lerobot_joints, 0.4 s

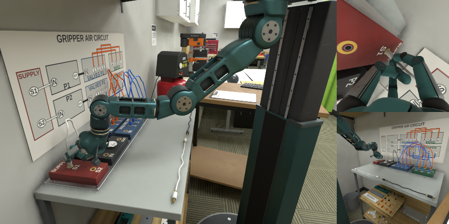R joints 7 44 52 -2 -86 12, 728 -106 931, 73 -24 -64, 61 -21 77, 16, tips 0 29 105, 9 5 150, -9 5 149. Torso joints 726. Base. Camera 588 579 1350, -29 -89 -36, -95 31 0
{"j1.pos": 7.1, "j2.pos": 44.0, "j3.pos": 52.3, "j4.pos": -1.6, "j5.pos": -86.4, "j6.pos": 11.8, "grip.pos": 11, "thumb_x.pos": 0.0, "thumb_y.pos": 29.5, "thumb_z.pos": 104.7, "index_x.pos": 8.6, "index_y.pos": 4.9, "index_z.pos": 149.6, "middle_x.pos": -8.5, "middle_y.pos": 4.9, "middle_z.pos": 149.3, "t1.pos": 726.2, "forward.pos": 0.0, "left.pos": 0.0, "turn_left.pos": 0.0}

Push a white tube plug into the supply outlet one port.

{"j1.pos": 7.1, "j2.pos": 44.0, "j3.pos": 52.9, "j4.pos": -1.6, "j5.pos": -86.9, "j6.pos": 11.8, "grip.pos": 21, "thumb_x.pos": 0.0, "thumb_y.pos": 29.3, "thumb_z.pos": 104.4, "index_x.pos": 17.6, "index_y.pos": 9.9, "index_z.pos": 148.6, "middle_x.pos": -17.5, "middle_y.pos": 9.9, "middle_z.pos": 148.3, "t1.pos": 726.5, "forward.pos": -0.1, "left.pos": 0.0, "turn_left.pos": 0.0}
